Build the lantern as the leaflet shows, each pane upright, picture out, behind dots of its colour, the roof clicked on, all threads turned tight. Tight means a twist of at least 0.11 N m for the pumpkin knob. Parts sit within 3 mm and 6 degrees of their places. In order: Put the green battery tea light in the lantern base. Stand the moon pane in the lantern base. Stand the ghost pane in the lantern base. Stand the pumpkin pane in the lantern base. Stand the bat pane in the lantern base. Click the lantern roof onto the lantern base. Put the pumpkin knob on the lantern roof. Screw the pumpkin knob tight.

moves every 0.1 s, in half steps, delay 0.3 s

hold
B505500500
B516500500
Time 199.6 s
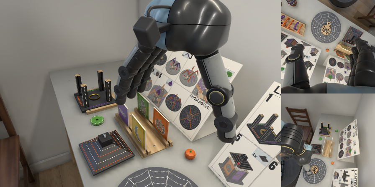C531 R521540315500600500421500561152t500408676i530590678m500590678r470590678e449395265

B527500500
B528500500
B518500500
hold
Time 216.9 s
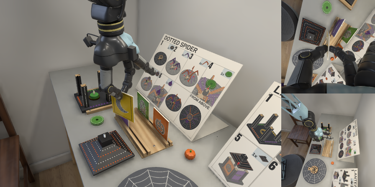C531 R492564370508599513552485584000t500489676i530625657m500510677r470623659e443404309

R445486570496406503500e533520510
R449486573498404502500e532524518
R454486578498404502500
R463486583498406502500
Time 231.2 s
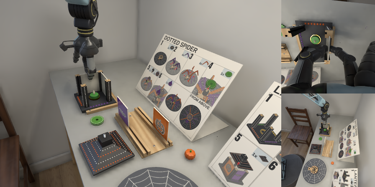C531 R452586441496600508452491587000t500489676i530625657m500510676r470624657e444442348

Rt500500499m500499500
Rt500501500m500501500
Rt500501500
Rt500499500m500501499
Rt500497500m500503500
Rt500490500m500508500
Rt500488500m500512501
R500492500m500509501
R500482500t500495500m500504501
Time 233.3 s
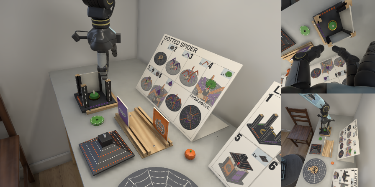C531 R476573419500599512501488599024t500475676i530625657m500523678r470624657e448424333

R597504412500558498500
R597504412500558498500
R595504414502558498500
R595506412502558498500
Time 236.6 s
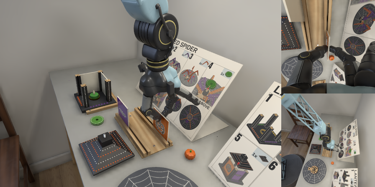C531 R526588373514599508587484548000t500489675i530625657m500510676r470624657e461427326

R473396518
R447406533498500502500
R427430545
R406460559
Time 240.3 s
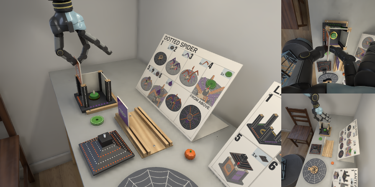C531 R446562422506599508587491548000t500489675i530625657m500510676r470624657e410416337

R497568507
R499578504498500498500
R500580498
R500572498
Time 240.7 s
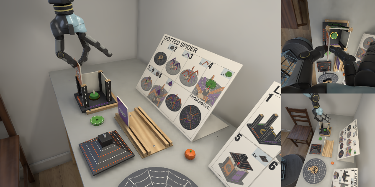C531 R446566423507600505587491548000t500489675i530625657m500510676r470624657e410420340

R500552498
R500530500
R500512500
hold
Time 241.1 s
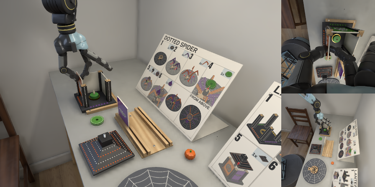C531 R446582423507600504587492548000t500489675i530625657m500510676r470624657e410429347

hold
hold
Rt500501500m500496499
R500498500t500499500m500499500
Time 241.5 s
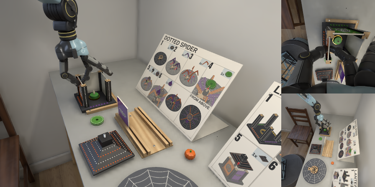C531 R446586424508600504587491548000t500489675i530625657m500510676r470624657e411431349

Rm500501500
hold
Rt500500499
Rt500499500m500501500
Rt500495500m500505500
Rt500488500m500511501
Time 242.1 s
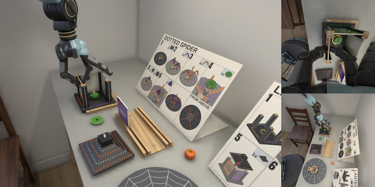C531 R446585424508600504587491548002t500487675i530625657m500513677r470624657e411431349

hold
R500496500t500492500m500506501
R500486498
R502466498
R507444495
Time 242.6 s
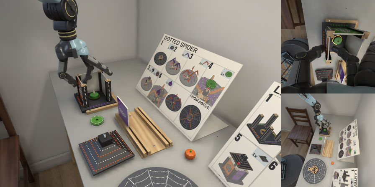C531 R446585424508600504587491548022t500477676i530625657m500522677r470624657e411431349

R522438486
R543450469500500498500
R570472450
R593492435502502498500
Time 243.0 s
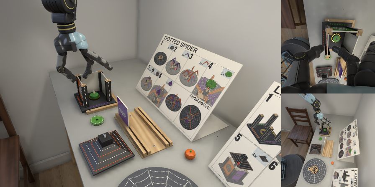C531 R446577423508600505587491548024t500475676i530625657m500523678r470624657e410427346

R605504424503502495500
R608508419503500495500
R606508420501500496500
R609508421501500496500
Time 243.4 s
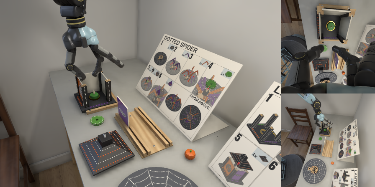C531 R464573410510599506587488548024t500475676i530625657m500523678r470624657e419419338

R600514427501500496500
R578526442501500496500
R551538461502500498500
R523548483
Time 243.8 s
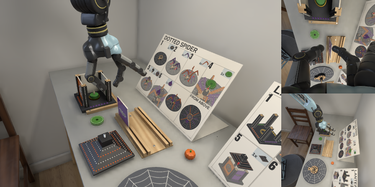C531 R483575396512599507587486548024t500475676i530625657m500523678r470624657e429417333

R507548495
R500542500
R498532500
R500516500
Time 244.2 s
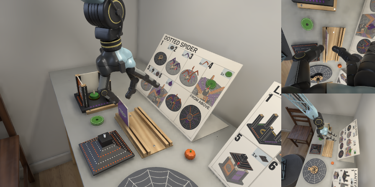C531 R493583389513599508586484548024t500475676i530625657m500523678r470624657e439420332

hold
hold
hold
Rt500508500m500492500
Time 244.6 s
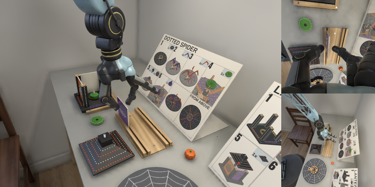C531 R493588389514599508586484548024t500475676i530625657m500523678r470624657e440424336

Rt500514499m500488498
Rm500487497
Rm500487496
hold
Rt500505500m500487496
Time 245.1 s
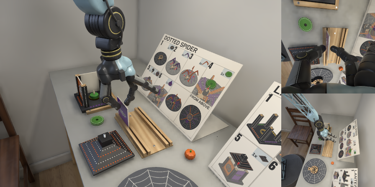C531 R493588389514599508586484548009t500483675i530625657m500515677r470624657e440424336

Rt500508499m500487495
Rt500511498m500486494
Rt500513496m500484492
Rt500514494
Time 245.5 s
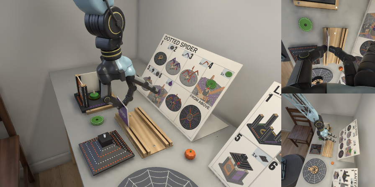C531 R493588389514599508586484548000t500486676i530625657m500509676r470624657e440424335

Rt500515492m500484492
hold
hold
R500488500
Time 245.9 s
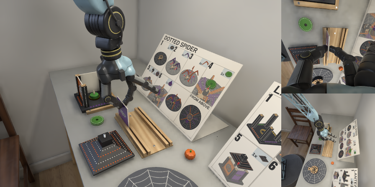C531 R493588389514599508586484548000t500489676i530625657m500510677r470624657e440424335

R500474500
R498456502500496500500
R493444507500488500500
R480436524500466502500
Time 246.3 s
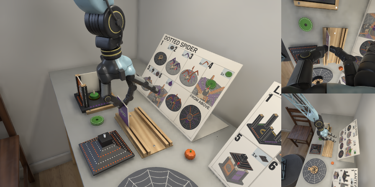C531 R493587389514599508586484548000t500489676i530625657m500511676r470624657e440423335

R465434538498442502500
R455436550499424504500
R451438552499418504500e525478460
R450440555497416505500
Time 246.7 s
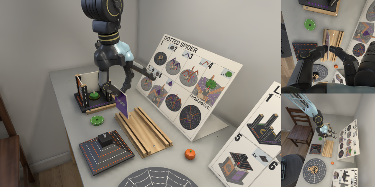C531 R490575392512599510578484561000t500489676i530625657m500511676r470624657e439417329

R450438557497414505500
R448440557497414505500
R452442554497416505500
R451448552496422503500
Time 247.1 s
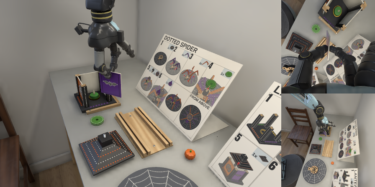C531 R479563403503599513532487594000t500489676i530625657m500511676r470624657e442412322

R456460547496430503500
R467490537496444503500
R478520525498462502500
R487538515500478500500
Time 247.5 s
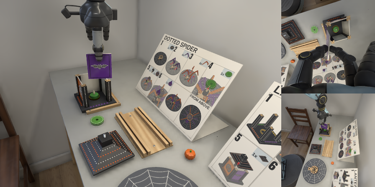C531 R469551414495599509475490596000t500489676i530625657m500511676r470624657e447412319

R491536508
R498522500
hold
hold
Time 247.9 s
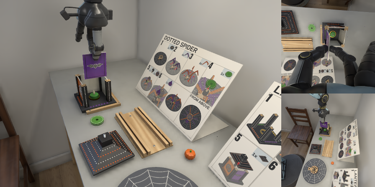C531 R465555419493600506452491587000t500489676i530625657m500511676r470624657e451417323

hold
R498500500
hold
hold
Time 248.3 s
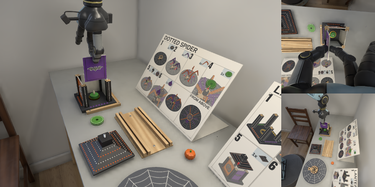C531 R465557418493600507452491587000t500489676i530625657m500511676r470624657e451418324

R500506498
R499512496
R499514496
R500510498
R502506500
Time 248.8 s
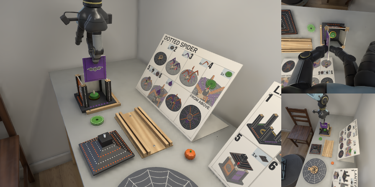C531 R465558418493600507452491587000t500489676i530625657m500511676r470624657e451418324

R502506502
R502508502
R500510500
hold
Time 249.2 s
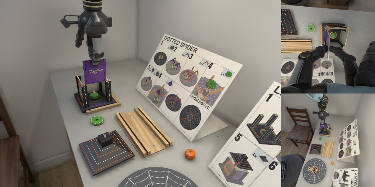C531 R465560418493600507452491587000t500489676i530625657m500511676r470624657e452419325

hold
hold
R498520498502500498500
R495544497503500495500
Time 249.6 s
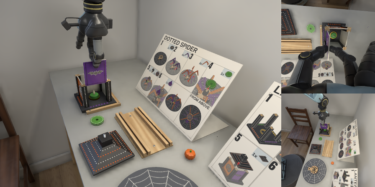C531 R465561418493600507452491587000t500489676i530625657m500511676r470624657e452420325

R493568497
R497578496502500498500
R500580498
R500570500
R498550500
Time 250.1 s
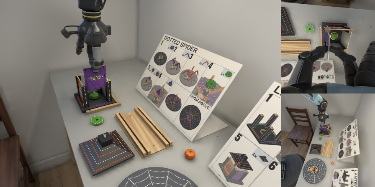C531 R464569418495600508452491587000t500489676i530625657m500511676r470624657e452423328

R500530498
R500512498
hold
hold
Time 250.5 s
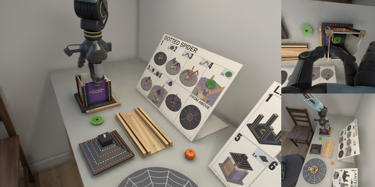C531 R464584418495600508452491587000t500489676i530625657m500511676r470624657e454431335

Rt500500499m500494498
Rt500500499m500498500
Rt500501500m500501500
R500498498t500501500
Rt500501500
Rt500499500m500500499
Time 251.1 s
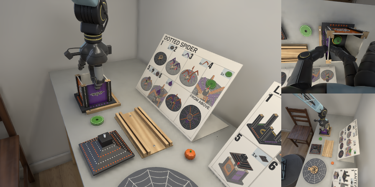C531 R464585418495600508452491587002t500487676i530625657m500512677r470624657e454431335

Rt500497499m500502499
Rt500490499m500508500
Rt500487499m500513501
R500494500t500486500m500514501
R500484500t500487500m500513501
R502468498t500488501m500512501
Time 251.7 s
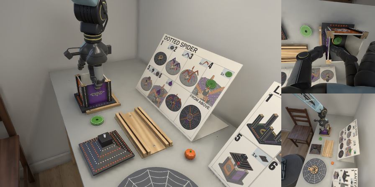C531 R464585418495600508452491587011t500483675i530625657m500517676r470624657e454431335

R503446493t500488501m500512501
R509440474498500498500t500491500
R516454446498498498500t500494500m500504500
R524478416496496499500m500500499
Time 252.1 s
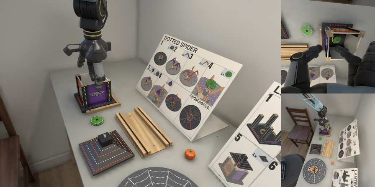C531 R464580418495600508452490587042t500468676i530625657m500533678r470624657e454429333

R534498391496496499500m500499500
R537510377496496499500
R538516370495496497500
R538516370493496497500
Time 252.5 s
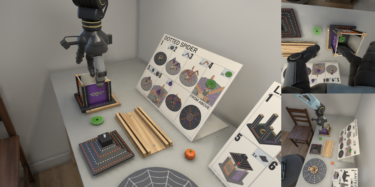C531 R468573405496600507450492587054t500461676i530625657m500538678r470624657e453420325

R538516370493496497500
R536518375493496497500
R534520383
R526526407496498499500
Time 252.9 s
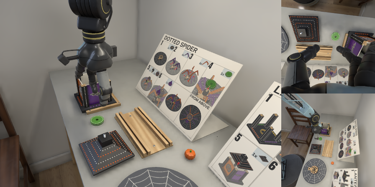C531 R476576379498600504448496585054t500461676i530625657m500538678r470624657e456413313

R519532439496498499500
R508532470
hold
R500504498
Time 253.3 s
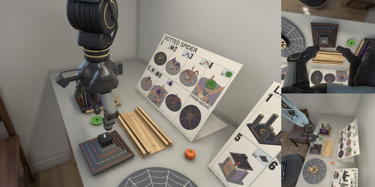C531 R482580357499600502446498584054t500461676i530625657m500538678r470624657e460410305

hold
hold
R500518502
R502538500
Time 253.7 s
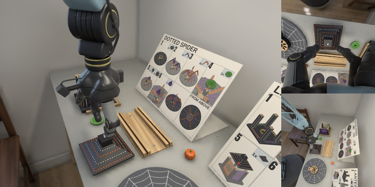C531 R483584355500600501446499584054t500461676i530625657m500538678r470624657e462412306

R502554500
R502556502
R498546500
R500532500
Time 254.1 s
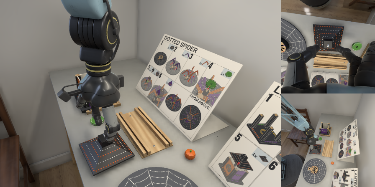C531 R483589355500600500446500584054t500461676i530625657m500538678r470624657e463414309

R500514498
hold
hold
hold
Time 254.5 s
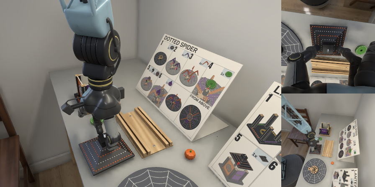C531 R483597355500600500446500584054t500461676i530625657m500538678r470624657e466421315

R500500500
Rt500504500m500496500
Rt500507500m500493500
Rt500510500m500490500
Rt500512500m500489500
Rt500508500
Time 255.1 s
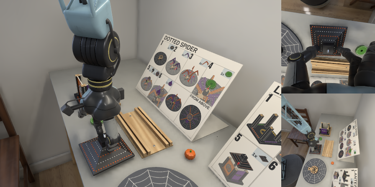C531 R483597355500600500446500584051t500462676i530625657m500536678r470624657e466421315

Rt500508498i500498501m500488497r500498502
Rt500517494i500495504m500474490r500493506
Rt500527488i500492506m500459479
Rt500529487i500493506m500457477r500492506
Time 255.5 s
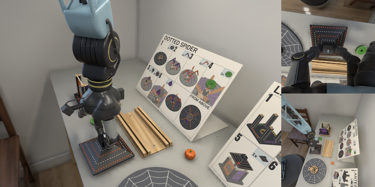C531 R483597355500600500446500584031t500472676i530625657m500526679r470624657e466421315

Rt500530487i500495504m500457477r500492506
Ri500497502r500492506
Rt500529488i500496502r500492505
Ri500497502r500492505
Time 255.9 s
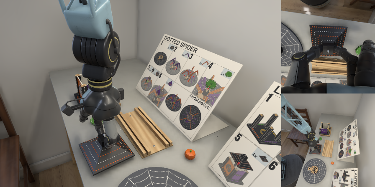C531 R483598355500600500446500584027t500474675i530613667m500524678r470617664e466421315

R500496500i500496503m500456477r500492505
R500484500i500494504r500492505
R500468500i500497502r500492505
R499442506i500501499r500494503
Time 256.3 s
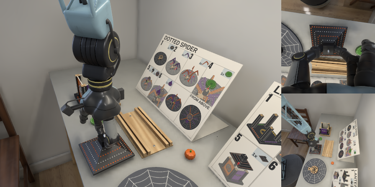C531 R483598355500600500446500584027t500474675i530609669m500524678r470607670e466421315

R495420515i500501499
R487410539
R478416563500502500500i500497502r500498500
R470434594
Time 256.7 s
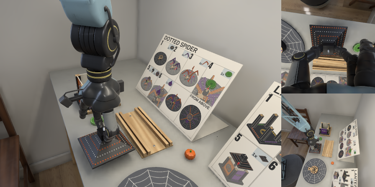C531 R483589356500600500446500584027t500474675i530606672m500524678r470598675e464417311

R463450611498504500500i500497502r500498501
R460460618i500499500
R461464620500504500500
R461462620
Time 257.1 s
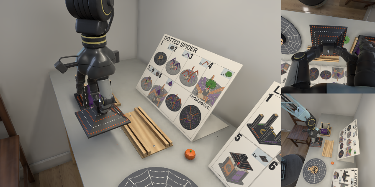C531 R478573370500600501447500585027t500474675i530604673m500524678r470595676e456409307

R459460620502504500500i500497501
R459462620
R460462618500502500500i500495502
R461466614500502500500i500495502
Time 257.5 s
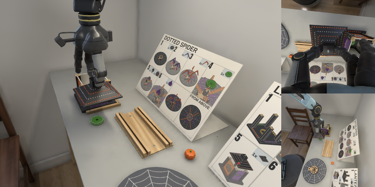C531 R469565397500600500449500586027t500474675i530602673m500524678r470595676e449413319

R464474609502504500500
R470502587
R480526563
R488542533
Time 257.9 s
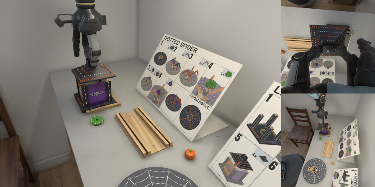C531 R462558418500600499451501587027t500474675i530597675m500524678r470595676e445418327

R494538513
R498522502
hold
hold
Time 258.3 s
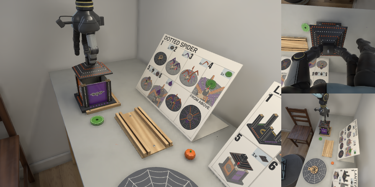C531 R458563430500600500452500587027t500474675i530596676m500524678r470595676e443426336

hold
R500500498
hold
R500508498502500502500
